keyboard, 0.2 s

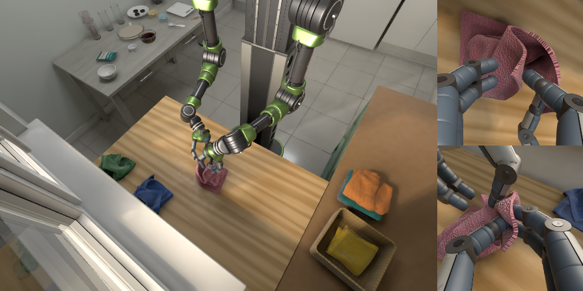R -151 930 504, -6 30 -95, -97 -22 -1, 0, tips 0 -7 146, 12 4 147, -12 5 147. L -108 930 460, -26 96 -14, -93 -21 29, 28, tips 0 23 146, 12 -22 147, -12 -22 147. Base. Camera 1833, -6 85 53, 100 7 0

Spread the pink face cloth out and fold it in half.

L> d1 f5 s1
